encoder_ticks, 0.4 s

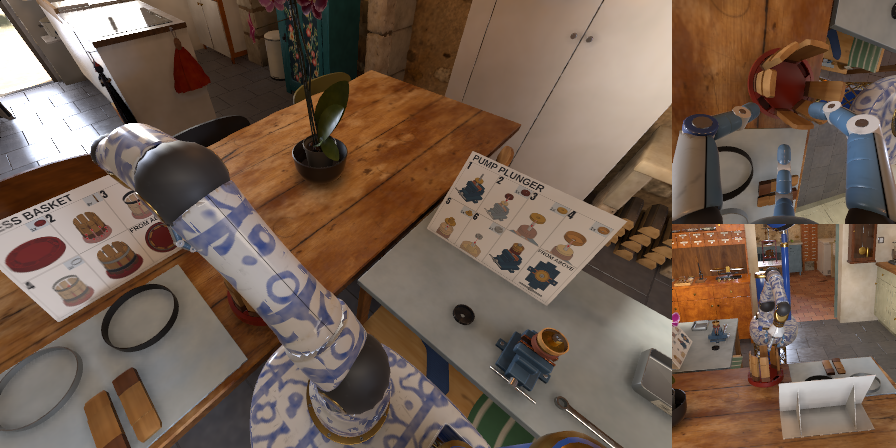R joints -12 38 -7 77 -10 85 -151, 525 4 1037, -30 -28 -91, -91 38 19, 64, tips 0 -40 146, 35 20 146, -34 20 146. Torso joints 565. Base. Camera -4 97 1586, 46 -46 -76, -70 -71 0
1913,2481,1973,2920,1932,3018,331,64,0,-40,146,35,20,146,-34,20,146,565,0,0,2048

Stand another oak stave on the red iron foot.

1651,2308,1983,3245,1726,2713,662,64,0,-39,147,35,21,147,-35,20,147,565,0,0,2048
